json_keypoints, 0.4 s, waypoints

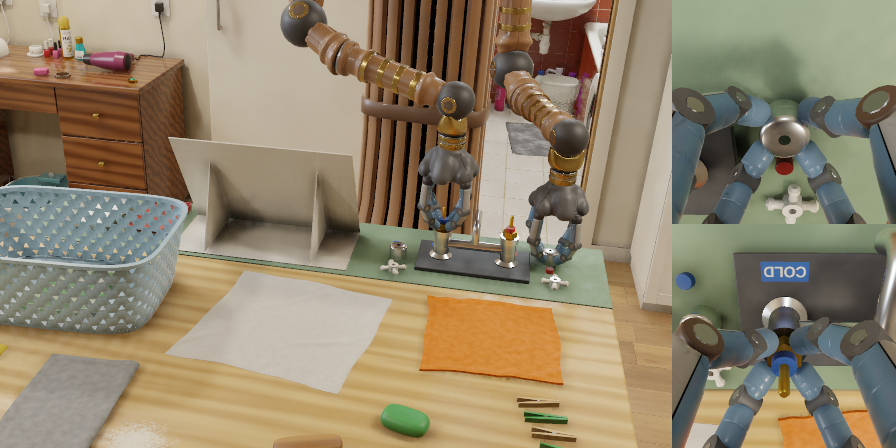R 519 191 102, -1 -1 -100, 63 78 -1, 22, tips 0 -20 178, 20 -1 179, 0 22 178, -22 -1 179. L 446 432 27, 0 0 -100, -79 62 0, 34, tips 0 28 178, 28 0 178, 0 -25 178, -26 0 179. Base. Camera 2168 461 899, -85 -27 -44, -32 95 2
{"right": {"points": [520.2, 191.6, 222.2, 506.1, 174.1, 102.4, 532.6, 207.3, 102.0], "thumb": [0.0, -19.9, 178.1], "index": [20.4, -0.6, 178.7], "middle": [-0.3, 22.2, 178.2], "ring": [-22.2, -0.7, 178.6]}, "left": {"points": [445.9, 432.4, 147.0, 424.8, 448.5, 27.0, 466.9, 415.3, 27.1], "thumb": [0.0, 28.3, 178.5], "index": [27.8, -0.4, 177.7], "middle": [-0.1, -24.9, 178.3], "ring": [-25.5, 0.2, 178.6]}, "base": [0.0, 0.0, 0.000]}

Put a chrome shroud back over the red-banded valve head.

{"right": {"points": [521.0, 194.5, 221.6, 507.4, 193.0, 101.6, 534.8, 194.4, 101.6], "thumb": [3.0, -0.8, 166.7], "index": [-2.6, 5.5, 164.7], "middle": [1.4, -5.1, 161.7], "ring": [1.5, -2.6, 164.9]}, "left": {"points": [446.3, 432.7, 146.9, 430.9, 444.2, 26.9, 461.4, 420.1, 27.0], "thumb": [1.0, 16.3, 172.5], "index": [11.4, -1.2, 169.9], "middle": [-1.5, -6.9, 169.2], "ring": [-5.9, 1.1, 168.5]}, "base": [0.1, 0.1, 0.000]}
